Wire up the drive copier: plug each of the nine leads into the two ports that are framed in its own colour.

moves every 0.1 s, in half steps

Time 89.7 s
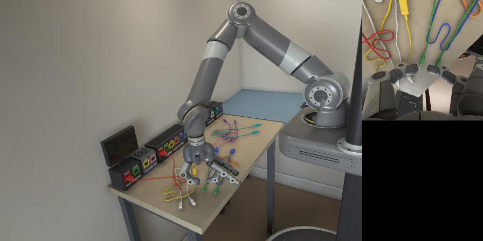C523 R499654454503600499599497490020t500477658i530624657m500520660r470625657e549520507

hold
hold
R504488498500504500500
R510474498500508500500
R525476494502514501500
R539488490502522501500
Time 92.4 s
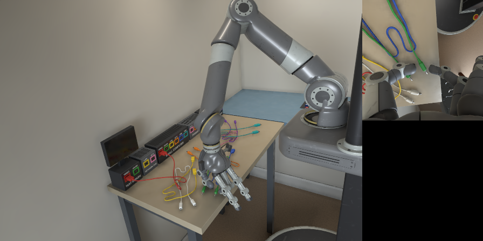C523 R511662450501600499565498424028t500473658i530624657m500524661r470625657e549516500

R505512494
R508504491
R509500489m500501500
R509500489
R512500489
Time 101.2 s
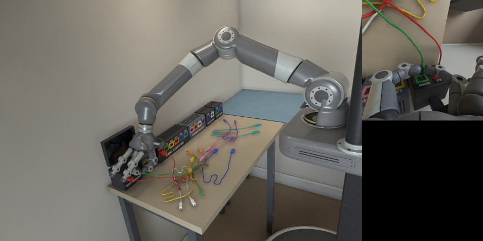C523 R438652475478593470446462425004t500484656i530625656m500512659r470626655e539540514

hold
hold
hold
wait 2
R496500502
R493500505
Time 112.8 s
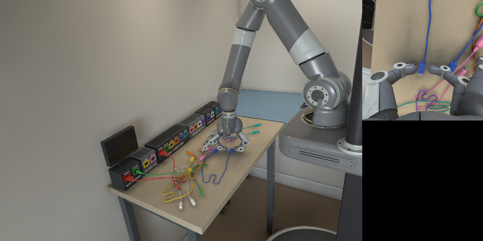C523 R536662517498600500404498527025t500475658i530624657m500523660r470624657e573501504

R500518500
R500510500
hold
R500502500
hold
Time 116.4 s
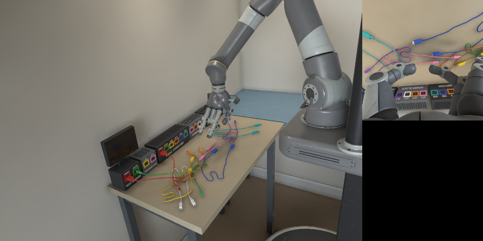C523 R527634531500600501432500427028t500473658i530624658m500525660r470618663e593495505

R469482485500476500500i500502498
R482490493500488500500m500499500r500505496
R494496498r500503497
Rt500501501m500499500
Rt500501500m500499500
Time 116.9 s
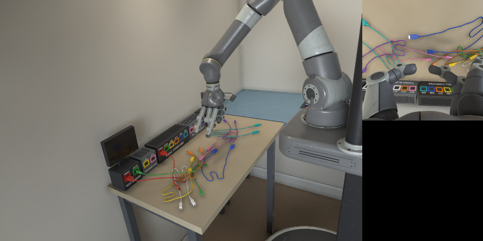C523 R523631529500600501440501420026t500474658i530623659m500523660r470624658e591495505

Rt500501500
R500500500
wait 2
R506506499500512500500t500499500m500501500
R513514497499528502500
R519522495499544502500
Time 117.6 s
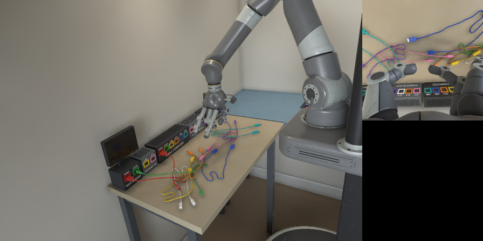C523 R524634529499600500429500430026t500474658i530623659m500524660r470625657e591495505

R527530496500560500500
R532538492500574500500
R536542493499584502500
R538542495499584502500
R535540492499578502500
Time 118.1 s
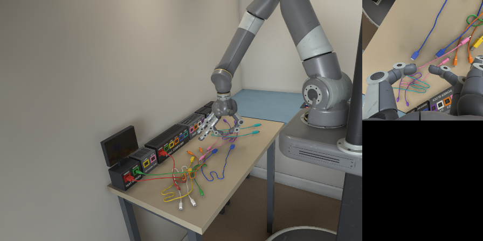C523 R534645527499600500400499497026t500474658i530623659m500524660r470625657e588495503

R529540493502566501500
R522542495502550501500
R513540497500528500500
R506532499500512500500
R503518500
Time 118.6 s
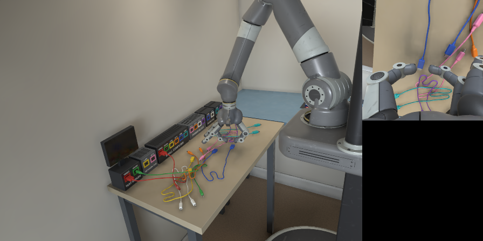C523 R538655526498600500405498530026t500474658i530623659m500524660r470625657e582498505

hold
hold
hold
hold
R500512500500502500500
R500526503500504500500
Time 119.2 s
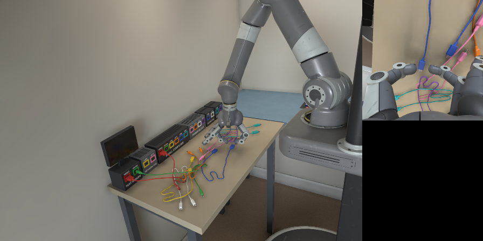C523 R538657526498600500405498531026t500474658i530623659m500524660r470625657e580499506

R500530503500504500500
R502526501
R500522500500502500500
R500520500
R500512500i500502498
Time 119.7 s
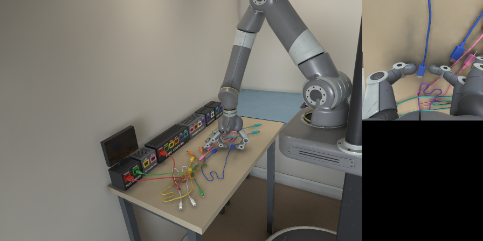C523 R538663527498600500406498533026t500474657i530624657m500524660r470625657e575504510

hold
Ri500499500
Rt500500501i500501498
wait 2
Ri500503497
Rt500505500i500502498m500495500
hold
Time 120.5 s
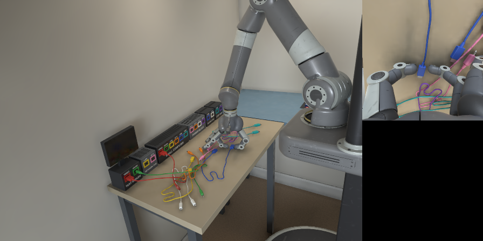C523 R538663526498600500406498533022t500476657i530623658m500521660r470625657e575504510

Ri500501499m500495500
Rt500503501m500495500
Rm500495500
Rt500499501m500499500
R500494500t500505497i500499500m500489494r500497503
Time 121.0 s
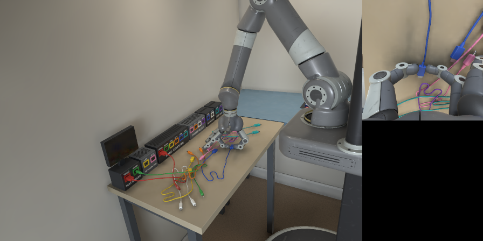C523 R538663526498600500406498533015t500479658i530623659m500517661r470625657e575503510

R500480500t500513492i500496503m500478485r500493506
R505466507500494500500t500519488i500494505m500471479r500493506
R513456518500486500500t500518489i500494504m500472481r500492506
R524460534501474498500t500519489i500495503m500471480r500492506
R532470549500462497500i500497502r500492506
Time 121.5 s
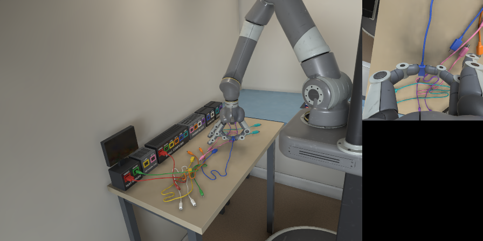C523 R542654532499600501402498518010t500481657i530607671m500514659r470614666e584499507

R541474561498454499500m500470480r500492505
R548474572498446499500i500502499r500492505e567500528
R545474575501442498500r500492505
R534476579501442498500t500519488r500492505
R516482579498444499500
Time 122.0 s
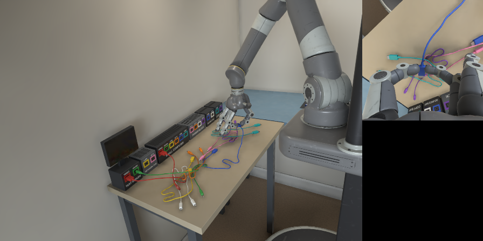C523 R553647552500600500406500465010t500481657i530608670m500514660r470601674e600499514

R493490582500448500500
R468498585500450500500
R447504585500450500500
R438508586502452501500
R437508585502454501500
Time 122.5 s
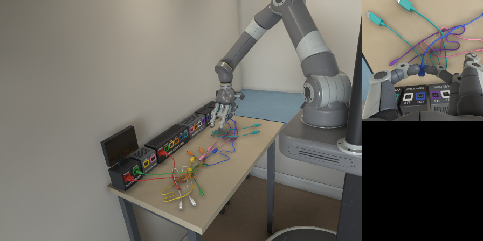C523 R541647576499600499433498425010t500481657i530608670m500514660r470599675e601511530

R439510576502460501500
R443516564502472501500
R454520548502484501500
R466518529
R480512515
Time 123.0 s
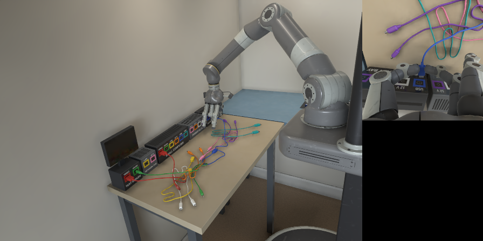C523 R528651590499600498449498414010t500481657i530608670m500514660r470599675e593525541

R491504505
hold
hold
hold
Ri500507495r500509494
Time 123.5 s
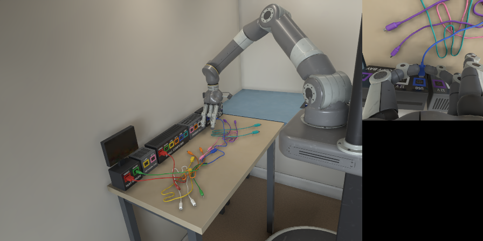C523 R528652591499600499448498414010t500481657i530608670m500514660r470600675e593526541

Ri500509494r500517489
Ri500508494r500518488
Ri500507494r500518487
Ri500507494r500512490
Ri500507494
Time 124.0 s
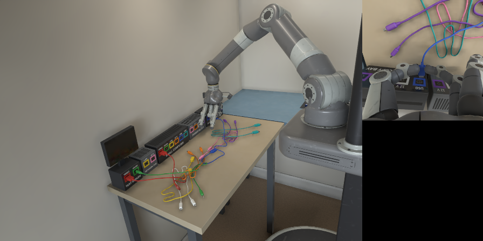C523 R528652590499600499448498414010t500481657i530617664m500514660r470624657e593526541

Ri500507494
Ri500507494
hold
hold
R495500509500494500500
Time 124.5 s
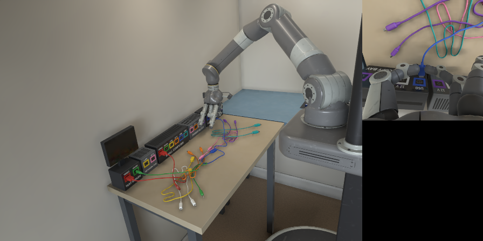C523 R527652591499600499449498414010t500481657i530624657m500514660r470626656e593526541

R491500518498488499500
R489500517498490499500
R488500511
R489500507503498500500
R492500507
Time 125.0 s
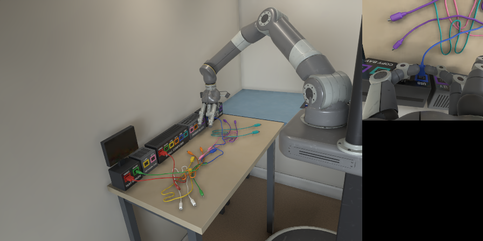C523 R525652594500600499454499411010t500481657i530625657m500514660r470626656e590529543

R495500503500500500500
hold
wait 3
R495500503
R492500507
R491502508
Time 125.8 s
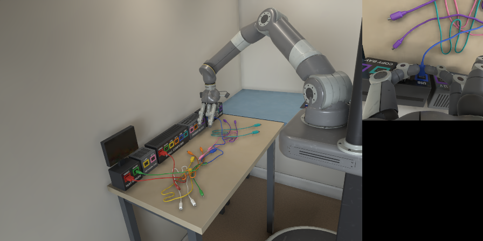C523 R524651594500600498454498411010t500481657i530625657m500515660r470626656e590530543

R491502508
hold
hold
R492500507
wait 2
R497500503t500510495i500501499m500483491
R502500501t500501500i500501500m500499500
